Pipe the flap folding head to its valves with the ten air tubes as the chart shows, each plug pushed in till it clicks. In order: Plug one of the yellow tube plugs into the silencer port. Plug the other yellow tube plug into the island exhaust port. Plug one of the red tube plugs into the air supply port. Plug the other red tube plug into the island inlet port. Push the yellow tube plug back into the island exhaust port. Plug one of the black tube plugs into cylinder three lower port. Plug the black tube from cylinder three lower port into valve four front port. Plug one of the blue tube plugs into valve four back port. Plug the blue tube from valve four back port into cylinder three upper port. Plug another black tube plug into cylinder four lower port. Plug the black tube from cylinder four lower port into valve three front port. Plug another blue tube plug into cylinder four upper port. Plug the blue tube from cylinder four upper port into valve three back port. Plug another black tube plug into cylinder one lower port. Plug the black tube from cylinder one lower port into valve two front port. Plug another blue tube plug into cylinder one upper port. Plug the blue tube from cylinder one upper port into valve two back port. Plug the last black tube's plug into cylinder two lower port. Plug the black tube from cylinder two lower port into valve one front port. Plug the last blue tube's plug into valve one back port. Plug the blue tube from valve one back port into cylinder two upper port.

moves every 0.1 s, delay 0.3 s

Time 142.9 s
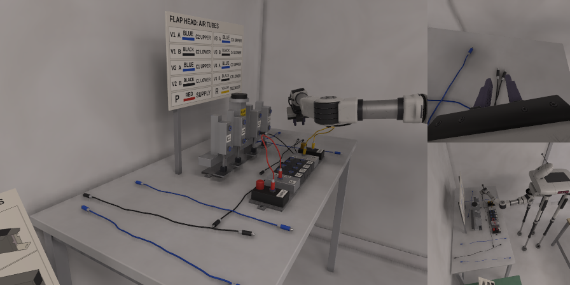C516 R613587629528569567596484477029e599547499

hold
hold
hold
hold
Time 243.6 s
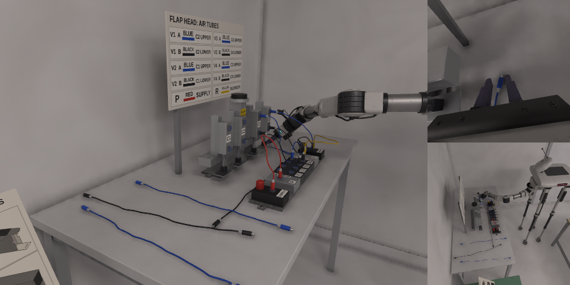C516 R570607614440570540556500583028e620540505

hold
R500502500500500500472
hold
hold
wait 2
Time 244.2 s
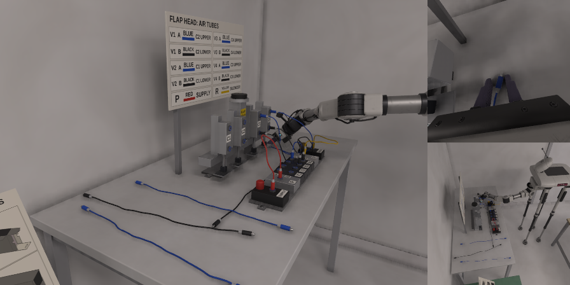C516 R571609614440569541556500583028e620541505

hold
R500495500
R500485500
R499469500
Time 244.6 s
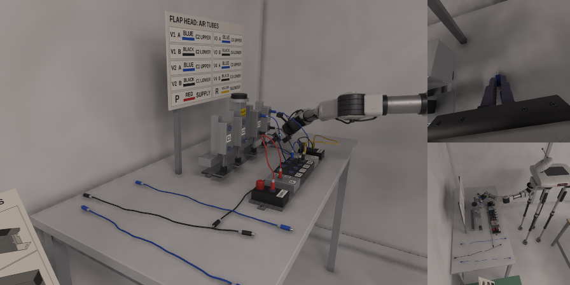C516 R570609614440569541556500583011e620541505

R500455500e497472496
R500460500
R500479500
hold
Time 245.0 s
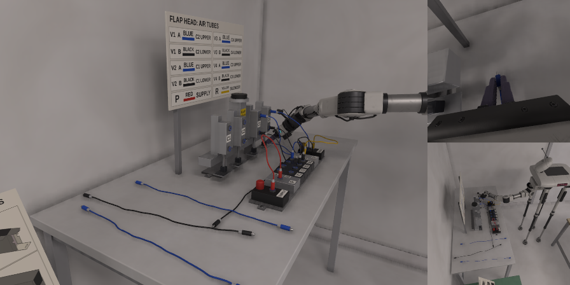C516 R570600614440569541556500583011e619534503

hold
R499500500
R503495496499498498500
R510487490497495496500
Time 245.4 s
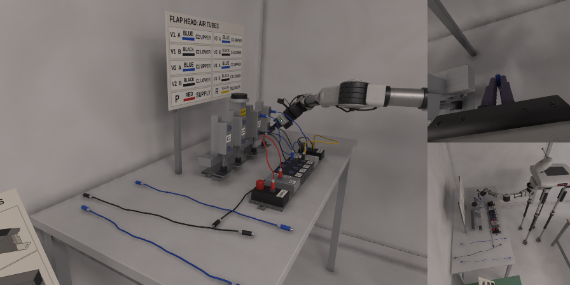C516 R571592614440569540556500583011e619531503

R516476482496492493500
R522468476495489491500
R525464472494488489500
R527464471494487488500
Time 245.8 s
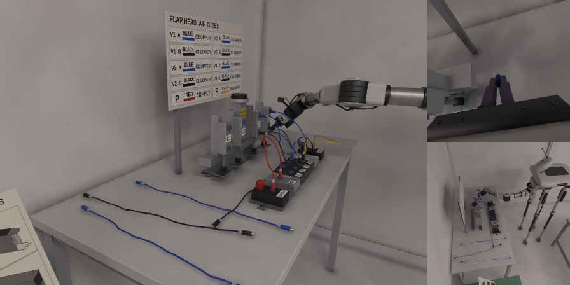C516 R572589612441572537553500585011e619529502

R527464472495487488500
R527463472495487488500
R528463472496487487500
R528463472497487487500
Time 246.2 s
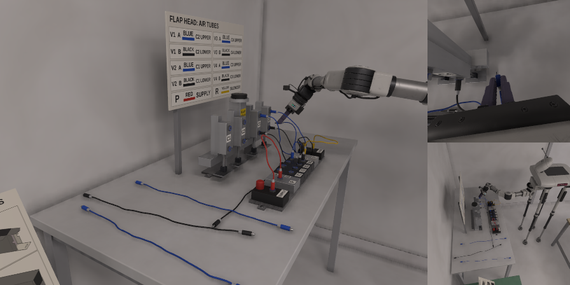C516 R584573599449583520536500593011e619515496

R527462472497487487500
R528462473497487487500
R528463473498487486500
R527463472499487486500
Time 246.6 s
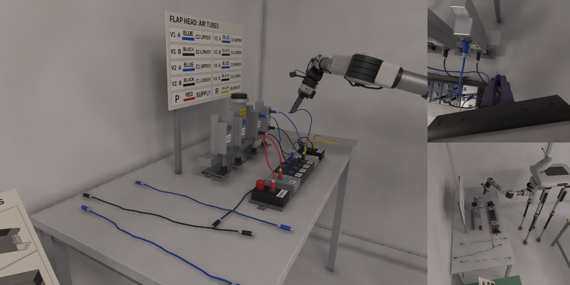C516 R596557587462592508518499598011e620506491

R523465470500486487500
R518468469500486487500
R512473467501487486500
R504478465502487486500
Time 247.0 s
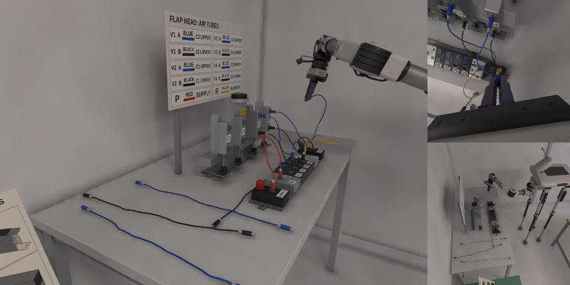C516 R608541575479598500499499600011e622499484

R496484462502486486500
R489489460503486487500
R483495459504487487500
R479500458504487487500
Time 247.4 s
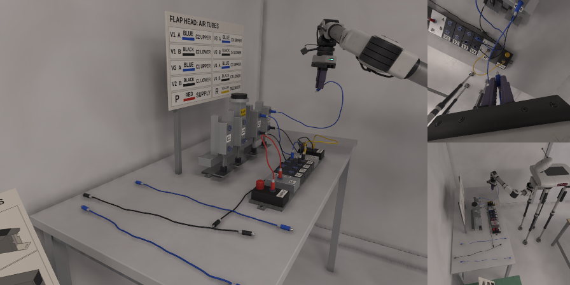C516 R611530560499600500479499598011e622498472

R477505461505487488500
R476511466505487488500e505509467
R476517471506487489500e505510471
R477523476506487489500
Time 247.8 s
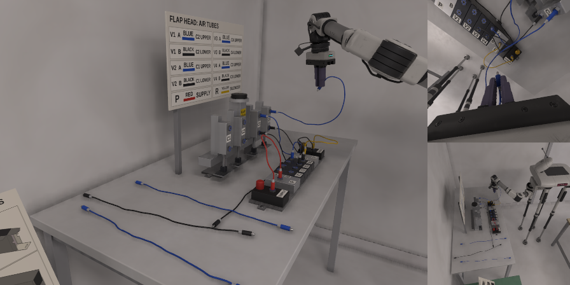C516 R605528545515599507462500592011e622502460

R479531483507487489500
R479537489508487490500
R480542493508487491500
R481545496508487491500
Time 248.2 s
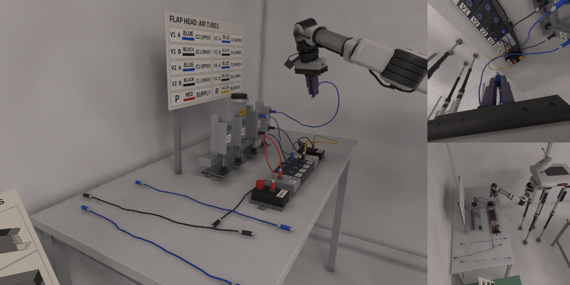C516 R594537531531593521442500582011e623512445

R481547498509487492500
R480546499509487492500
R481545499509487493500
R483544499510487493500
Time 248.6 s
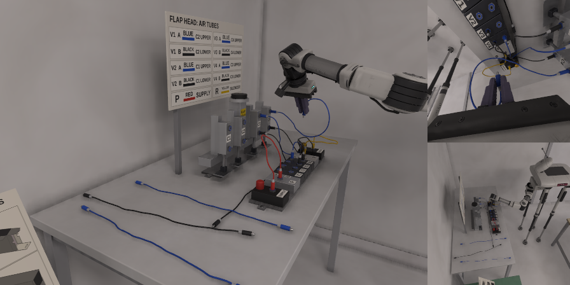C516 R585555528538584539428500569011e623528439

R487541499508490495500
R492535499
R497528500
R499521500
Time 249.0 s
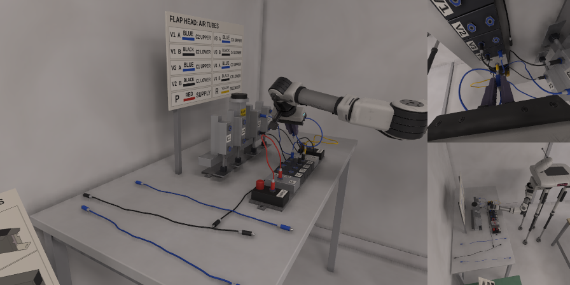C516 R577575528538573557416500554011e625544436

R500514500
R500506500
hold
hold
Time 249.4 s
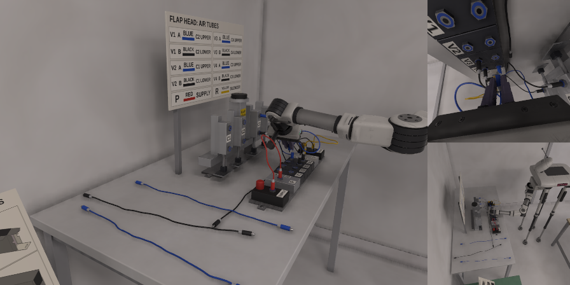C516 R576585528537572559415500553011e626548437

hold
hold
hold
hold
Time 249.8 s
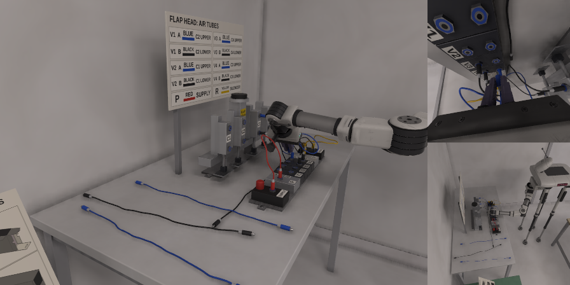C516 R576587528537572559415500553011e626548437

R500505500501500499500
R500509500502500499500
R500512500503500499500
R499513500502500499500
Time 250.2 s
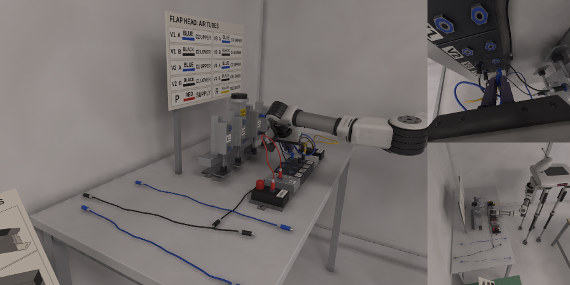C516 R576587528537572559415500553011e626549437

R500512500
R500509500
R500507499
R500506500
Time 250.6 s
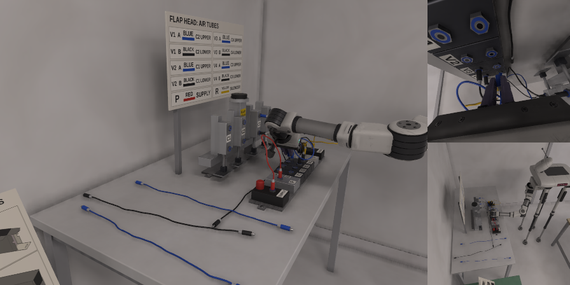C516 R576592528538569561415500553011e626553438

R501505499
hold
hold
R501506500
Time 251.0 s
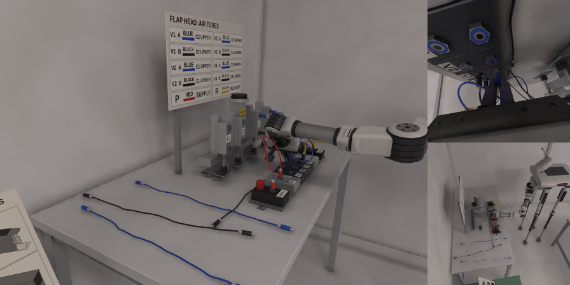C516 R576595528538569562415499553011e627554438

R501508500
R501510499
R501511499
R501511499
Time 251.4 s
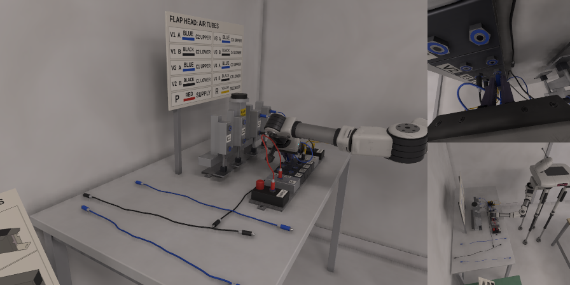C516 R576595528538569562415499553011e627554438

R501509499
hold
R501508500
R501505500
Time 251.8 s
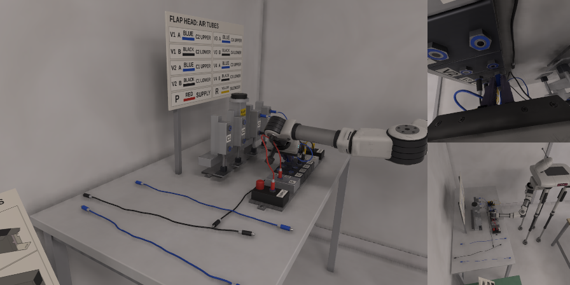C516 R576596528538568563415499553011e627555438

R501502499
R501500499
R501498499
hold
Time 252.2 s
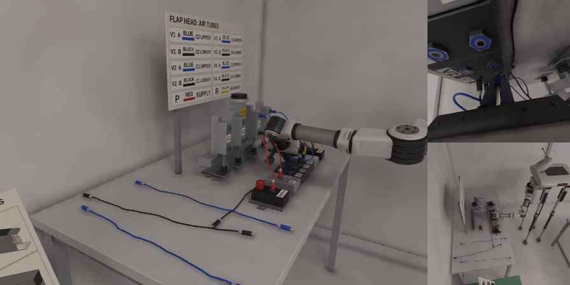C516 R576596528538568562415499553011e627555438

hold
R501499499500500499518
R501500499
hold
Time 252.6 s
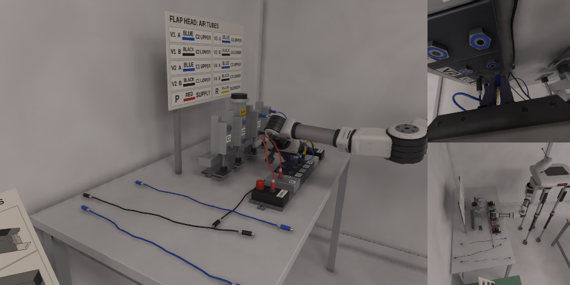C516 R576596528538569562415499553011e627554438

hold
R500500500
hold
hold
hold
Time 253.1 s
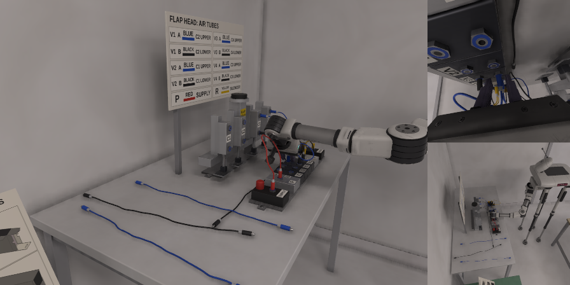C516 R576596528538569562415500552029e627554438

R497494495
R494486490
R494472490
R496459493
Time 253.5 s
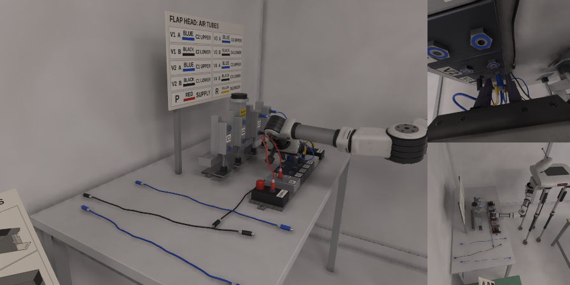C516 R575595527538569561415500553029e627554438

R497452496499501501500e496477499
R498452497498503502500e494474503
R500457497494507504500e492471509
R500462497491511506500e491466515
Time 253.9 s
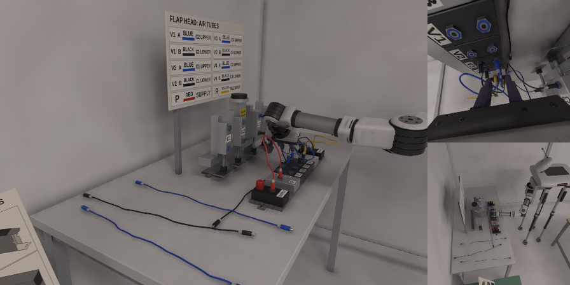C516 R573580524538570561415500553029e626546436

R500465497490513507500
R500465497490513508500
R500466497490513509500
R501467496491512510500
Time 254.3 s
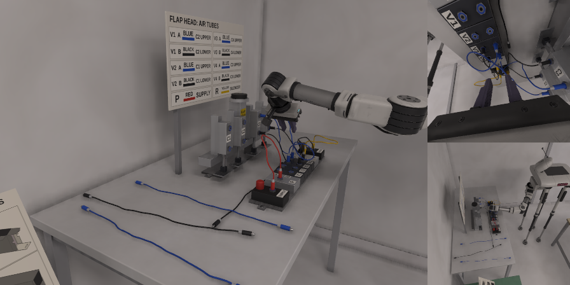C516 R573564523539577549422500563029e623536440

R506473492491512510500
R511479489492513510500e507471497
R517489485492513511500e513472485
R520497483492513511500e514479480
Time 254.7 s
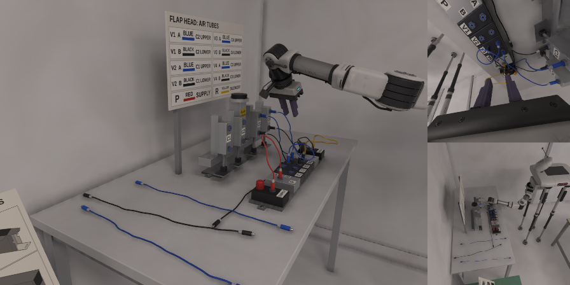C516 R574548520534590528437500577029e621518446

R513503488493513511500e509486487
R500508496494513511500
R486513505495512512500
R477515511495512512500
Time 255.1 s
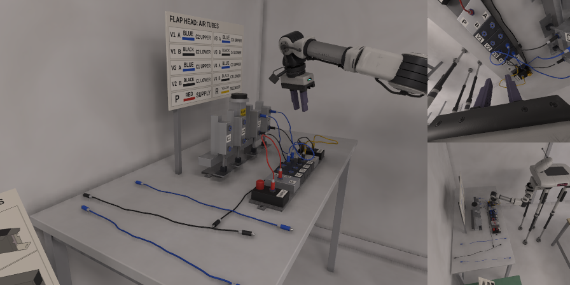C516 R581546514524596514451500587029e625510441

R477513512496510510500
R481510510497508508500
R489506505
hold
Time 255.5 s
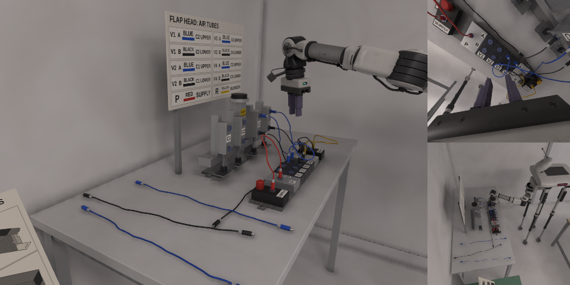C516 R573552518507600502469500595029e624508445

hold
hold
hold
B501502500
B503506500
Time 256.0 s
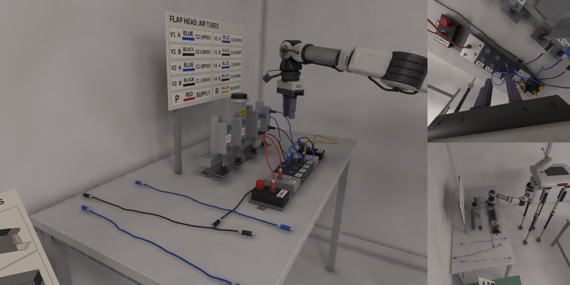C516 R571553519504600501473500596029e623508447

R499500500 B504509500
B504512500
R500500500 B505515500
B507518500
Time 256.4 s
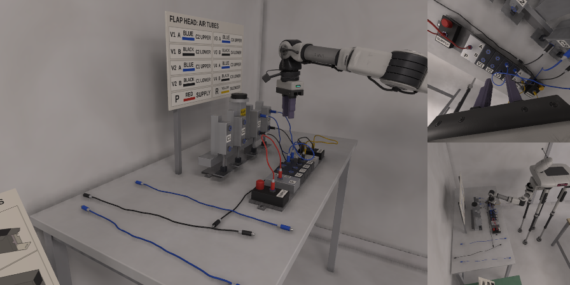C516 R569553518504600501472500596029e622508447

B508520501
B509522501
B509525500
B510528500
